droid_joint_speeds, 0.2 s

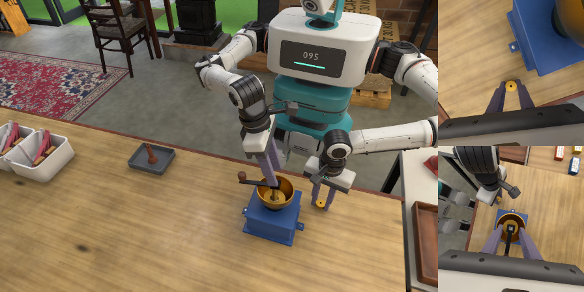R joints 92 3 -67 57 -88 99 -46, 534 44 1093, -6 28 -96, 98 20 0, 46. L joints 92 41 -105 109 -92 77 62, 426 167 902, 0 0 -100, -10 -100 0, 30. Torso joints 401. Base. Camera 1032 211 1695, -60 -40 -69, -50 86 -7

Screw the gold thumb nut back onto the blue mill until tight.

[0.07, 0.21, 0.26, 0.28, -0.06, 0.19, 0.51, 0.64, 0.27, 0.06, 0.19, 0.10, 0.28, 0.27, 0.73, 0.84, 0.005, 0.000, 0.000, 0.00]
